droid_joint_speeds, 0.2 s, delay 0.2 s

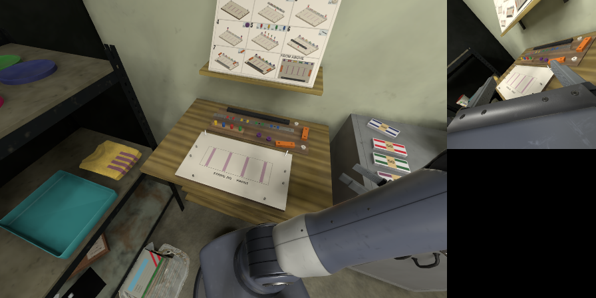R joints 104 35 102 62 109 58, 176 -310 212, 94 32 -7, 28 -89 -35, 110. Torso joints 421. Base. Camera 14 130 644, 63 -18 -76, -28 -96 0

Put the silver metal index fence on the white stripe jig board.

[0.00, -0.04, 0.00, 0.01, 0.02, 0.04, 0.00, -0.088, 0.000, 0.000, 0.00]
